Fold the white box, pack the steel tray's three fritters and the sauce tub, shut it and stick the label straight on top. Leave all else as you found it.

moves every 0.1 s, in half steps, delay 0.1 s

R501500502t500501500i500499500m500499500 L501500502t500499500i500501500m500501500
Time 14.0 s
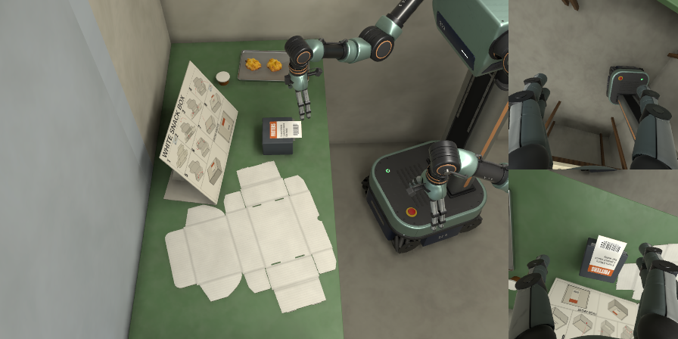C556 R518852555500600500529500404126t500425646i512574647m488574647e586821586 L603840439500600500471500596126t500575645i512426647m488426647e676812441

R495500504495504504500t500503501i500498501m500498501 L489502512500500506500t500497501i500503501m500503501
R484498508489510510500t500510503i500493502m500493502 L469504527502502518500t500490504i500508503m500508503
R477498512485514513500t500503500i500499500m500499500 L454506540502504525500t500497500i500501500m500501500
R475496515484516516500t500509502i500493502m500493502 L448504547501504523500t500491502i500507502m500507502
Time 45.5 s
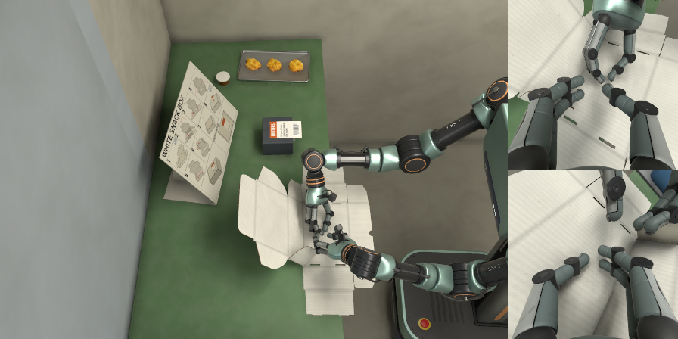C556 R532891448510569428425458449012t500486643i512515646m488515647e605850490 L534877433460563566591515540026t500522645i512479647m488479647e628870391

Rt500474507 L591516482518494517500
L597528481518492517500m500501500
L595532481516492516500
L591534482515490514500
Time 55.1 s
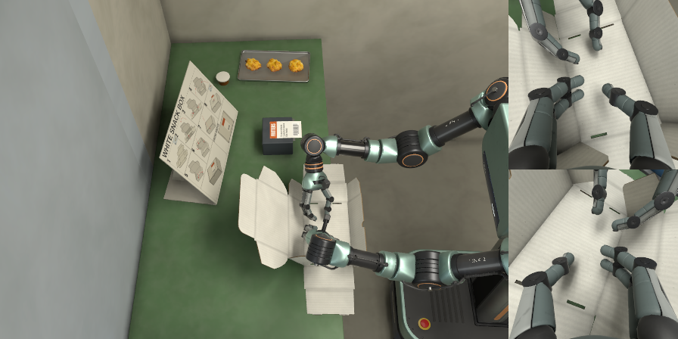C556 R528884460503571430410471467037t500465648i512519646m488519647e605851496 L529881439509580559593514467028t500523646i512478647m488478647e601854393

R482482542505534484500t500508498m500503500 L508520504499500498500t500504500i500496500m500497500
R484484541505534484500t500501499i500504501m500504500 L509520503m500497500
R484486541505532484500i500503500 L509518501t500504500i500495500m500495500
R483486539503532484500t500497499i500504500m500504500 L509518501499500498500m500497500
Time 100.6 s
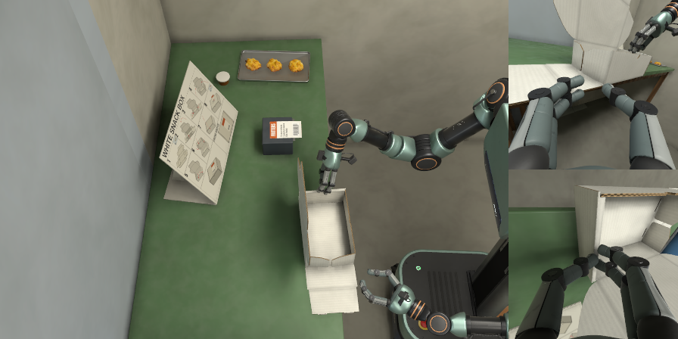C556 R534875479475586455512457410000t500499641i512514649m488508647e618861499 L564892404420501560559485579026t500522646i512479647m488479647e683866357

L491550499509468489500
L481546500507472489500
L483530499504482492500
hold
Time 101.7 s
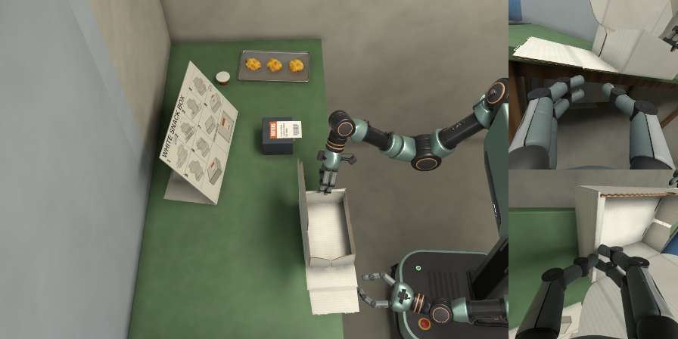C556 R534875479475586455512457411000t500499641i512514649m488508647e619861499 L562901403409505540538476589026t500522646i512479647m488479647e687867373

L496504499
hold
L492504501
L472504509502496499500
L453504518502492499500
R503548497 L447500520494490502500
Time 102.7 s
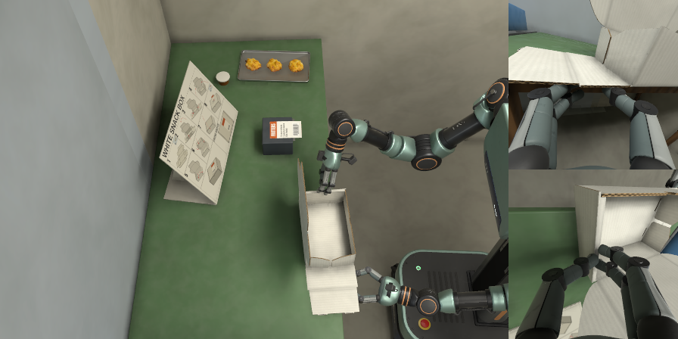C556 R534875479475586455512457411000t500499641i512515649m488508647e619861499 L552900406406504534533483593026t500522646i512479647m488479647e680869380

L494484500462498513500
L492486503463498514500
L492488503465500514500
L491486503465500514500i500501500
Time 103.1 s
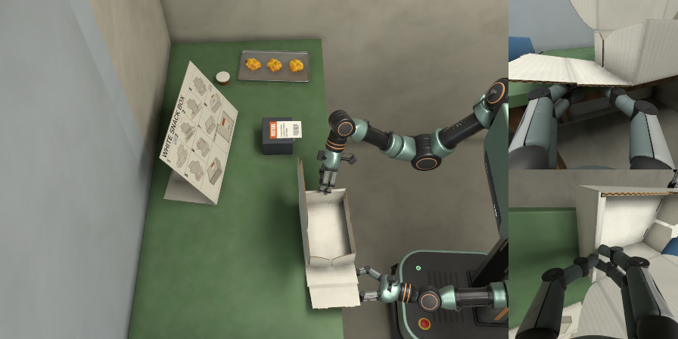C556 R534875479475586455512457411000t500499641i512515649m488508647e619861499 L551896405405503530530515594027t500522646i512478647m488479647e681869382

L489486504465502516500i500502500
L489488506466502518500
L487488506464502518500
L488490508463502516500
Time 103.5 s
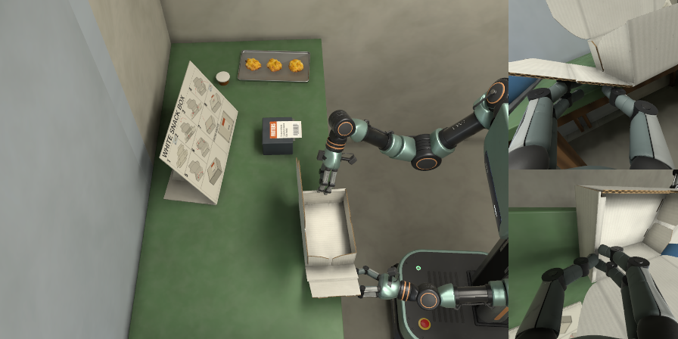C556 R534875479475586455512457411000t500499641i512515649m488508647e619861499 L550892406405500530527542587026t500522646i512479647m488479647e681869383

L488490508465502516500
L488490508465502516500
L488490508463502516500
L488488508463504516500
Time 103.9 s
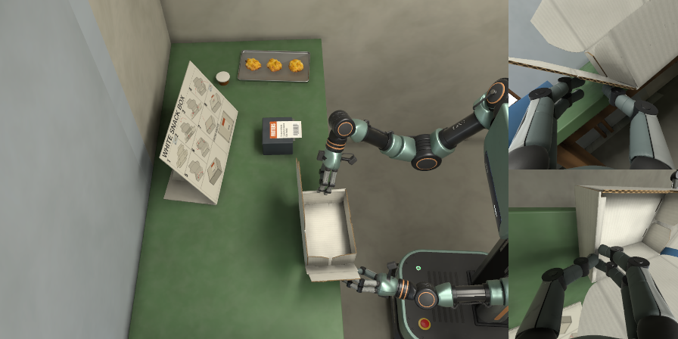C556 R534875479475586455512457411000t500499641i512515649m488508647e619861499 L548888407405496532521565572025t500522646i512480646m488479647e679870384

L488486508467504515500i500498501
L491492505480502509500
hold
Li500498500
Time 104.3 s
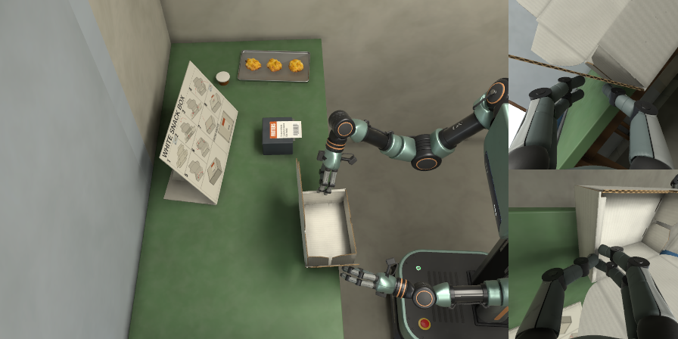C556 R534875479475586455512457411000t500499641i512515649m488508647e619861499 L547885409406493535515582556026t500522646i512480647m488479647e678870383

hold
L496504501498500501500t500503500i500495500m500497500
L493496504485502505500t500504499i500494500
L490486508472502511500i500494500
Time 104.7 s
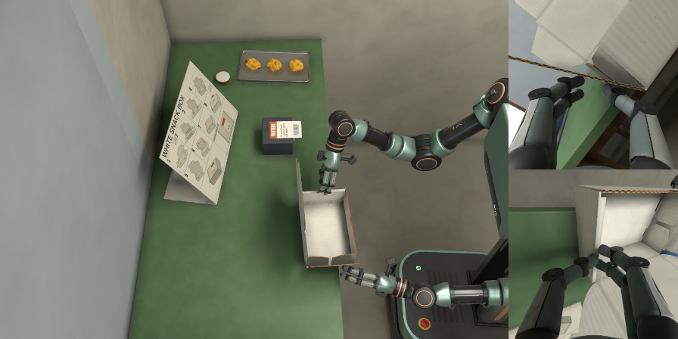C556 R534875479475586455512457411000t500499641i512515649m488508647e619861499 L547885409406493535514582555027t500523646i512479646m488478647e678870383

L487480511465504516500t500504500i500491501m500496500
L488482515465506514500t500504500i500491500m500496499
L489484512468506511500t500505500i500491500m500495500
L490484508475504508500t500505500i500497500m500496500
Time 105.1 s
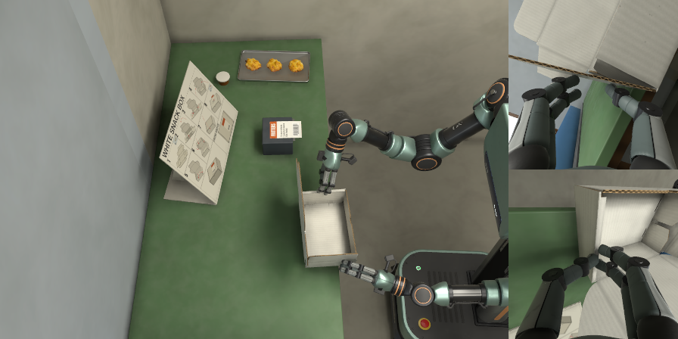C556 R534875479475586455512457411000t500499641i512515649m488508647e619861499 L546881410408493538508593537036t500527645i512472647m488475647e677871383

L490486508479504507500t500507500i500499500m500495500
L490486508478506505500t500507500i500498500m500494500
L490488508478506505500t500508500i500496500m500495500
L490488508480508504500t500506500i500495500m500495500
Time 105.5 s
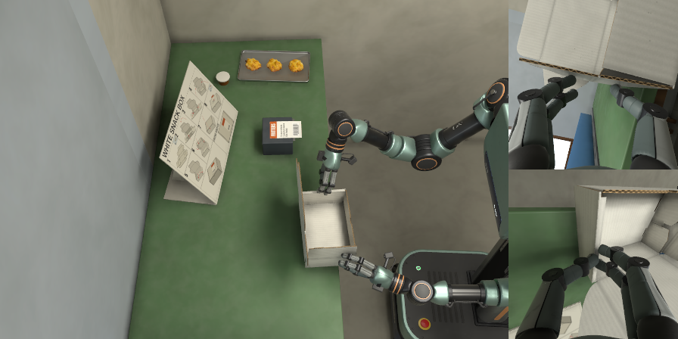C556 R534875478475586455512457411000t500499641i512515649m488509647e619861499 L545877412410494542503598519048t500534645i512467646m488469647e675871382

L490490509480508502500t500503500i500494500m500495500
L490490509478510503500t500500501i500494500
L489492512473514501500t500499500m500498500
L487494511468516500500t500502500i500494500m500496500
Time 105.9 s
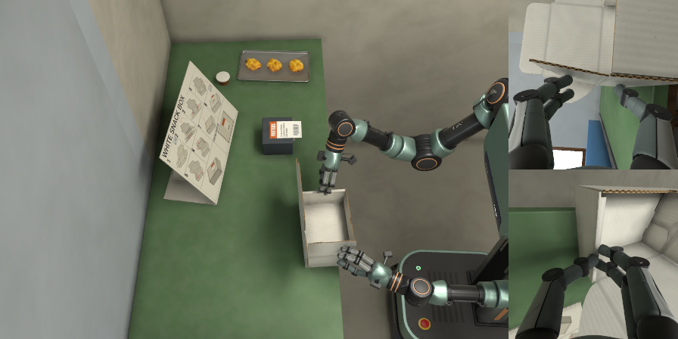C556 R534875478475586455512457411000t500499641i512515649m488509647e619861499 L544873414413499549500600501061t500540646i512462646m488463647e673872380

L485494511467518496500i500494500
L485498511466520494500
L487500511466520494500
L487502511466520492500i500499501
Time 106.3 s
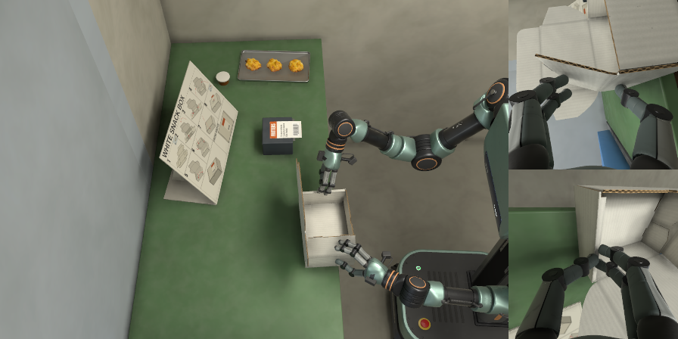C556 R534875478475586455512457411000t500499641i512515649m488509647e619861499 L542872417420513558500598478067t500542646i512456646m488460647e667873376

L485504511467520490500i500500501
L485506511467520488500i500501501
L485506511467520488500i500503500
L485506511468520485500i500504500
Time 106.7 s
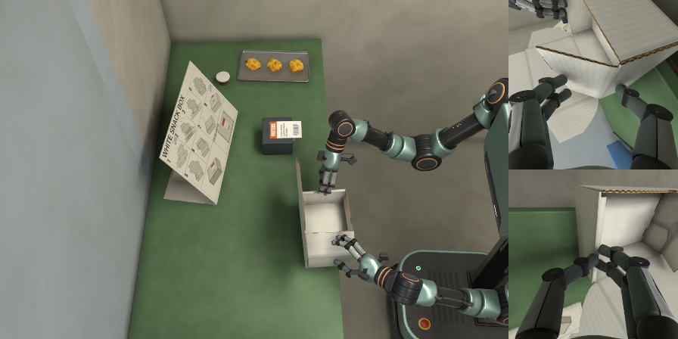C556 R534875478475586455512457411000t500499641i512515649m488509647e619861499 L540872419430533564501589455068t500542645i512455647m488459647e656874373

L485508511467518483500i500504500
L485510511469518483500i500505500
L485512513469518483500
L485514511468518481500i500505500
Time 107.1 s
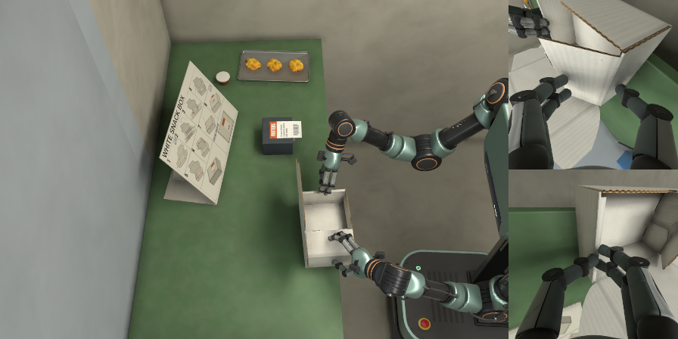C556 R534875478475586455512457411000t500499641i512515649m488509647e619861499 L538873421444554563502576436067t500542646i512456647m488459647e643874378

L485516511470518478500
L484518509470516478500i500504500
L484522508471516476500i500504500
L482524508473516475500t500498500i500504500m500502500
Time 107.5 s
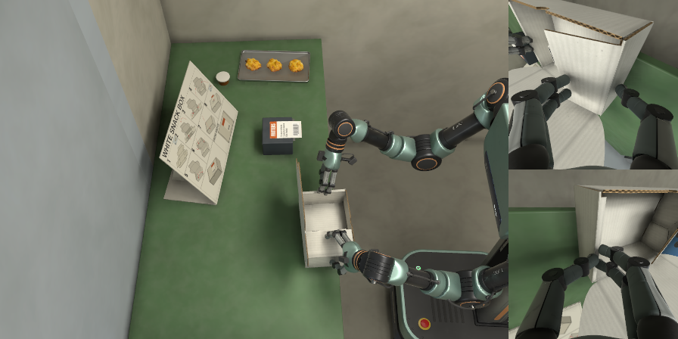C556 R534875478475586455512457411000t500499641i512515649m488509647e619861499 L537875422460573555502561421066t500542645i512459647m488459647e629871386

L481528506475516475500t500495500m500504500
L482530504475514475500t500493500i500505500m500506500
L484530501478510478500i500503500m500503500
L487528500482508483500t500495499i500506499m500505499
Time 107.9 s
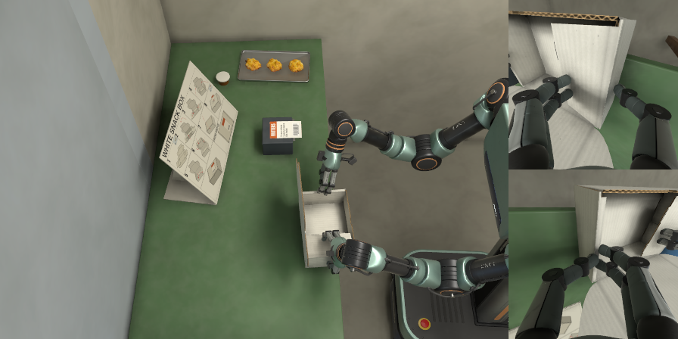C556 R534875478475586455512457411000t500499641i512515649m488509647e619861499 L534880423481588543502544410060t500538646i512461647m488463647e616864393

L489526499485506488500t500495499i500507499m500505499
L491524497489502491500i500507500m500505500
L492522496489502493500t500496500i500506500m500504500
L492520496492502494500t500496500i500505500m500505500
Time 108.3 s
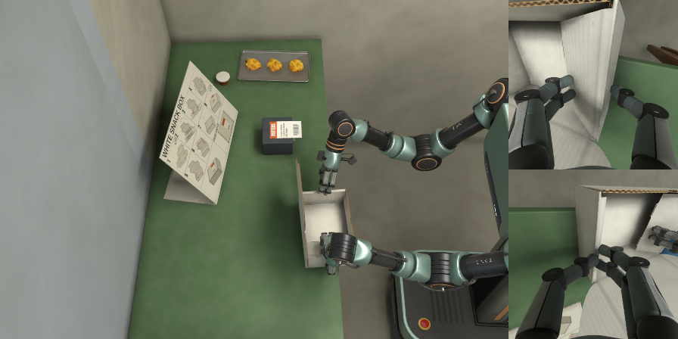C556 R534875478475586455512456411000t500499641i512515649m488509647e619861499 L533884423492594534501534406050t500533645i512465646m488467646e610860395

L492518496492500496500t500496500i500505500
L492518494492500496500t500496500i500505500m500504500
L494516496492500496500t500496500i500505500m500504500
L494516496t500496500i500505500m500505500
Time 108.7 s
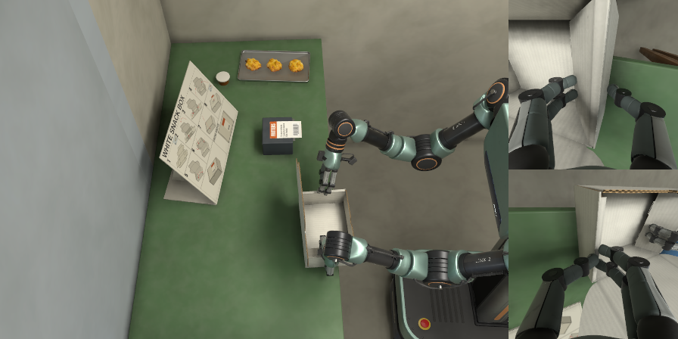C556 R534875478475586455512456411000t500499641i512515649m488509647e619861499 L532887422495596528501528404042t500529645i512469646m488470646e609859396

L497516497496500499500t500496499i500505499m500505499
L497518499494500502500t500495499i500506499m500506499
L498520501t500495499i500506499m500506499
L497518499t500495499i500506500m500506500
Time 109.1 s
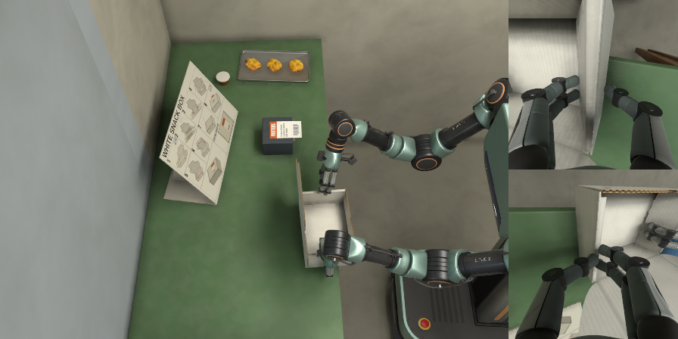C556 R534875478475586455512456411000t500499641i512515649m488509647e619861499 L532889421495597525501525403033t500524644i512474646m488474645e609859397

L497516497t500494499i500506500m500506500
Lt500493498i500506499m500506499
L497508499t500492498i500507499m500507499
L497508497t500491498i500508498m500508498
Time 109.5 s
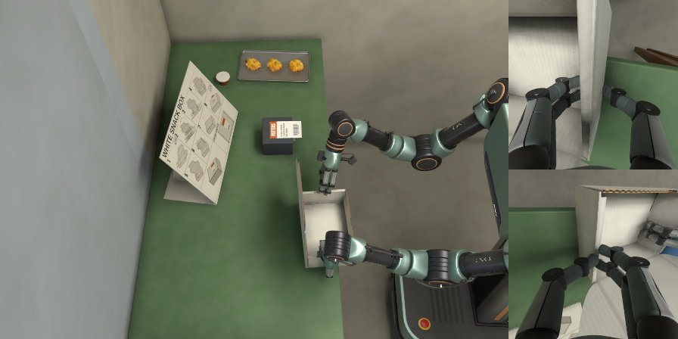C556 R534875478475586455512457411000t500499641i512515649m488509647e619861499 L532891420495597524501524403026t500521644i512478646m488478646e609859397

L497506497502500499500m500509498
L497506497504500501500t500490497i500510497m500510497
L497506497508500499500t500489496i500511497m500511497
L497506497510500499500t500489496i500511497m500511497
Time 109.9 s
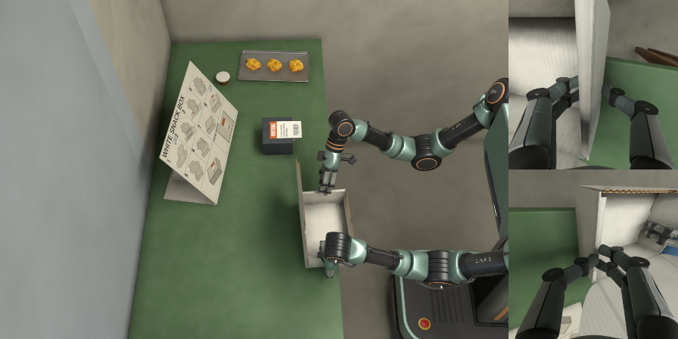C556 R534875478475586455512456411000t500499641i512515649m488509647e619861499 L532891420495597525501526403023t500519644i512479646m488479646e610860396

L497506497513500500500t500488496i500512497m500512497
L496506495513500500500t500488496i500513496m500513496
L498506494515500499500
L497504492515500499500t500487495i500515495m500516495
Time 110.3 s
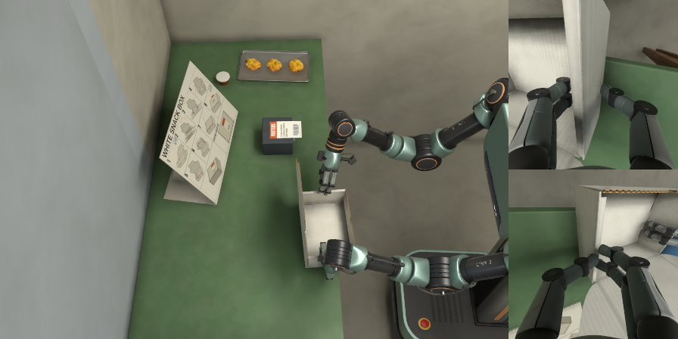C556 R534875478475586455512456411000t500499641i512515649m488509647e619861499 L532891419495594533501533406022t500517643i512478646m488478646e610861392

L497504491515502499500
L497504491513502500500t500487495i500517494m500518494
L497504492513500500500t500486495i500519493m500519493
L496504493511500501500
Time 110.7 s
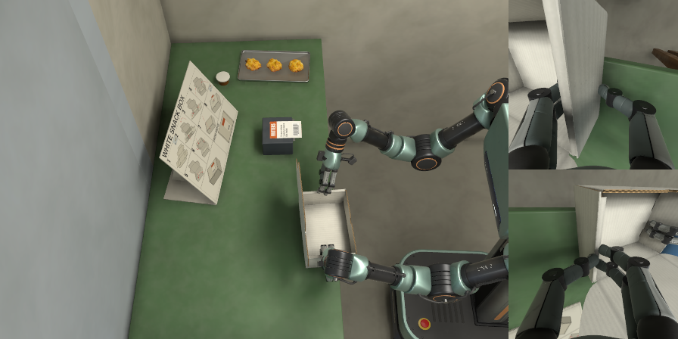C556 R534875478475585455512456411000t500500641i512515649m488509647e619861499 L533891419495591541500541409019t500515643i512479646m488480646e610862386

L496504495508500499500t500486494i500518493m500519493
Lt500484493i500518493m500519493
L495502497
L495502497500500500500t500483492i500517493m500518492
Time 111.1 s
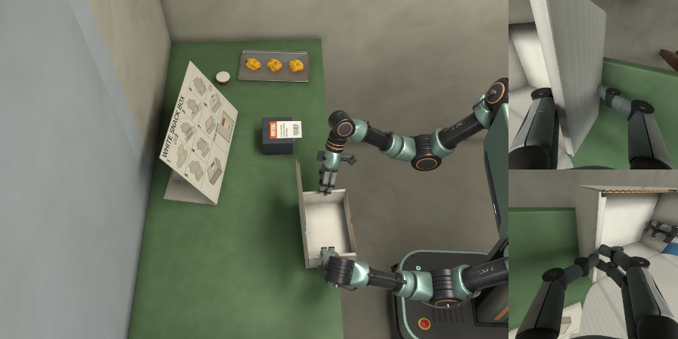C556 R534875478475585455512456411000t500500641i512515649m488509647e619861499 L533891418495588547500547412011t500512643i512485645m488485645e611863383

Lt500482492i500517493m500518493
hold
Lt500481491
hold
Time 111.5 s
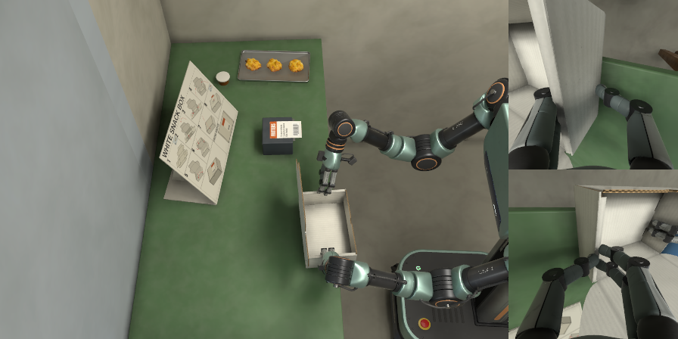C556 R534875478475585455512456411000t500500641i512515649m488509647e619861499 L533891418495588547500547412006t500511643i512488644m488489645e611863383

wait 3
L496502501503500501500t500483492i500514494
L498508501499500511500t500487495i500511496m500512495
L501514502499500522500t500490496i500509497m500510496
L503520501497500528500t500496499i500505499m500506498
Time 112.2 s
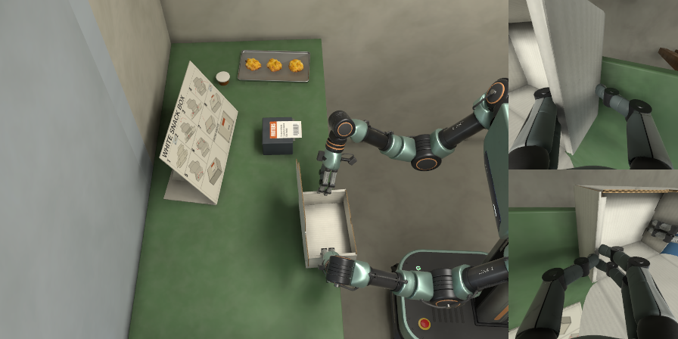C556 R534875478475585455512456411000t500500641i512515649m488509647e619861499 L533891418494589546500546411006t500511643i512488645m488488645e612863384

L503526503496498531500t500495498
L503530503496498531500i500506498m500507497
L505536503497500530500t500493497m500506497
L505542503496502533500t500494498m500505498
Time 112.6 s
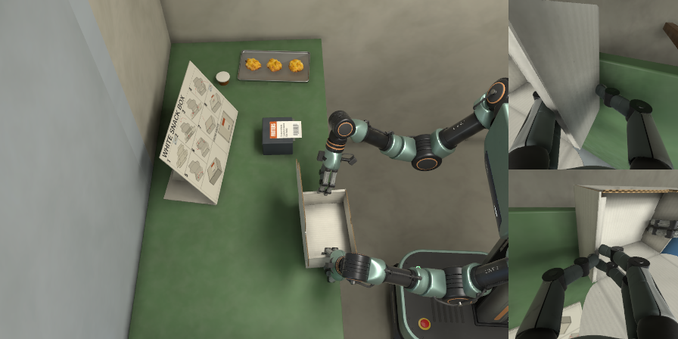C556 R534875478475585455512456411000t500500641i512515649m488509647e619861499 L533891418475587542492542410007t500511643i512487645m488488645e622868387

R504548499 L506544500496502531500i500507499
L506546500499504522500
R504550499
L504546499
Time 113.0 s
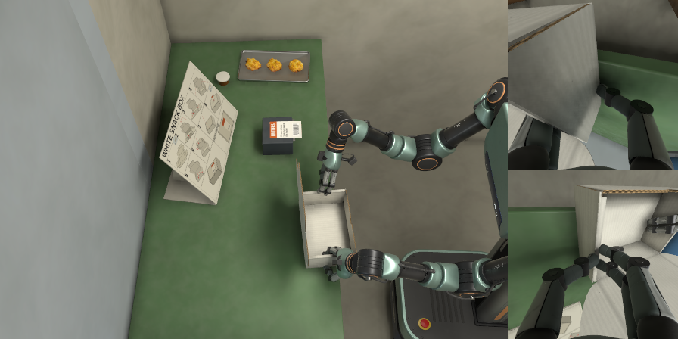C556 R534875478474585454512456411000t500500641i512515649m488509647e619861499 L533892418457582537487535407009t500512643i512484645m488489645e632870392

Lt500494498
hold
hold
L502518499503506495500t500491498i500510498m500505498
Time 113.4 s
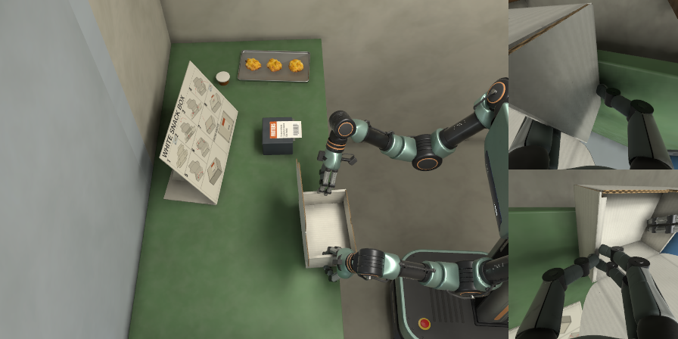C556 R534875478474585454512456411000t500500641i512515649m488509647e619861499 L533892418457583536487534407009t500512643i512484645m488489645e632870392

L500496500501506483500t500484493i500516494m500511495
L494490502500504475500t500480490i500517493m500515493
R504546499 L492492503497502472500t500478488i500514494m500516492
R504528499502500493500 L491498503496500468500t500481490i500512495m500515493
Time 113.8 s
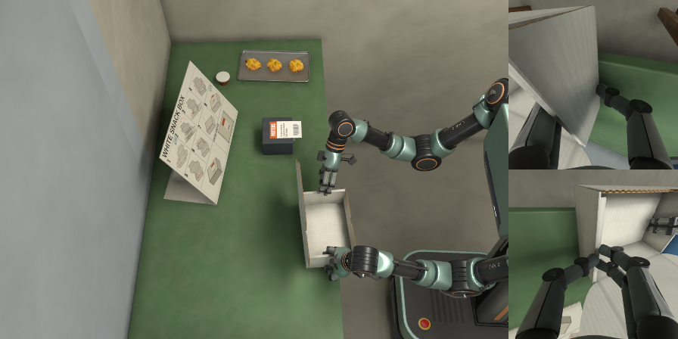C556 R534875478475585455512456411000t500500641i512515649m488509647e619862499 L534891418468588534491533406005t500511643i512489644m488489645e625868393

R506510498501500496500 L491500503496498470500t500485493i500509497m500512495
R504500501499500498500t500496502i500490496m500494498 L492500503498498480500t500483491i500511495m500514494
R505490503499498503500t500492503i500495497m500501499 Lt500481490i500513494m500516493
R504484505497498505500t500489503i500500498m500506499 Lt500480489i500514493m500517492
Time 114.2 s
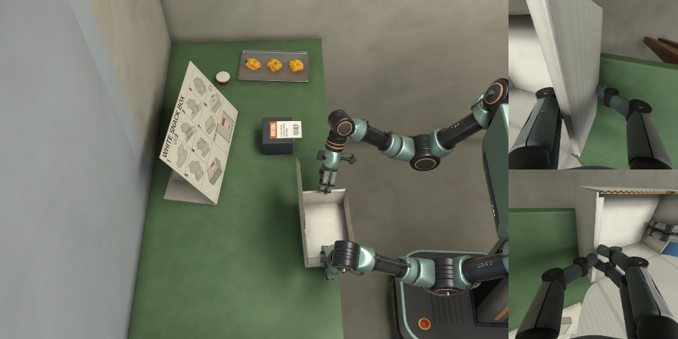C556 R534875478476585454512456411000t500497642i512513648m488506647e619862499 L532891418486594531498531405005t500511643i512489645m488489645e614863393

R504478507497498505500t500492502i500501499 Li500515493m500518492
R504474513494498506500t500492501i500506500m500508500
R508468518490496509500i500504500 L502502499t500482491i500513494m500516493
R511466522491494511500t500494500i500506500m500506500 Lt500487494i500509496m500512495
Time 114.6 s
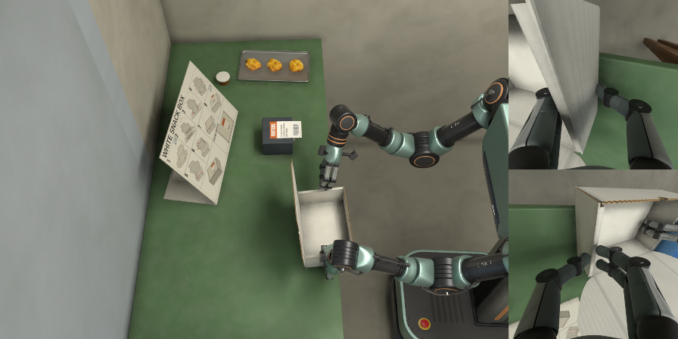C556 R535870480473583451515454413009t500487645i512512646m488512646e619861503 L532890418486594531498531405004t500510643i512489645m488489645e614863393

R513468519491492511500
R508480510
hold
R502502499
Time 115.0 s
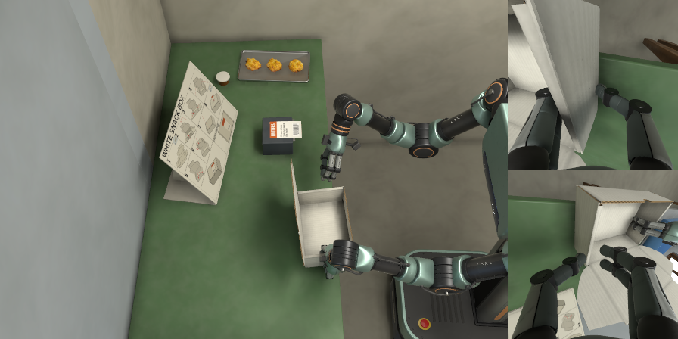C556 R536863484470578446522450416020t500481645i512518646m488518646e620861511 L532890418487594531498531405005t500511643i512489645m488489645e614863393

hold
hold
hold
L504502501
R503504497 L506500500
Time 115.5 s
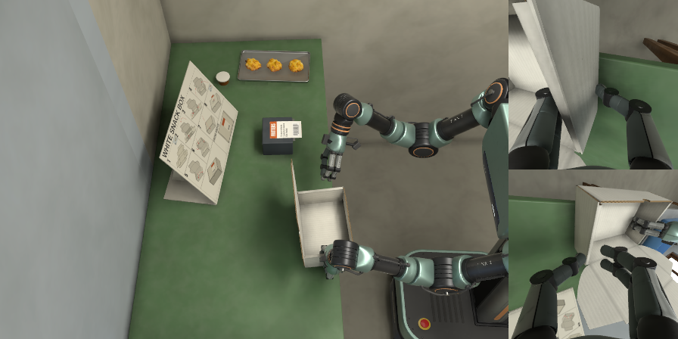C556 R536863484470578446522450416020t500481645i512518646m488518646e620861511 L532890418487594531498531405005t500511643i512489645m488489645e614863393

hold
R502502499
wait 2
B501499500
B506493498
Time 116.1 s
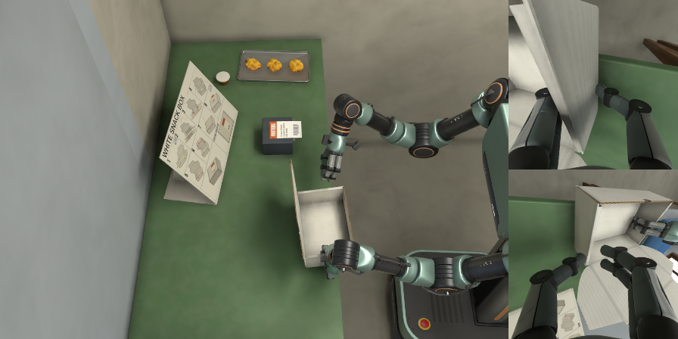C556 R536864484470578446522450416020t500481645i512518646m488518646e621861511 L533890418487594531498531405005t500510643i512489645m488489645e615863393

L502502499 B515481493
B525468489
B532459485
B534455484
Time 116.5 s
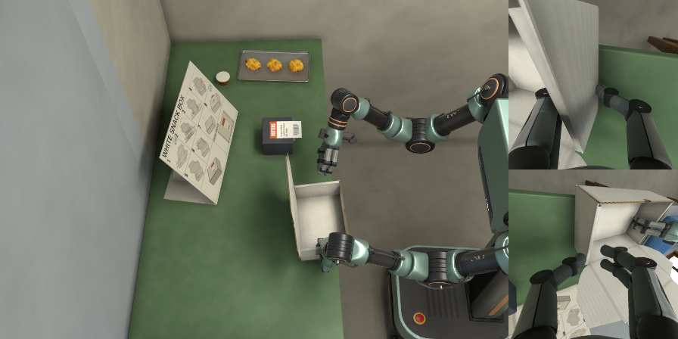C556 R533863493469579447520451415020t500481645i512518646m488518646e617861519 L528890427487594532497532405005t500511643i512489645m488489645e609863401

B534456484
B529462486
L505500496500500500500 B522471489
L503500497 B512484494
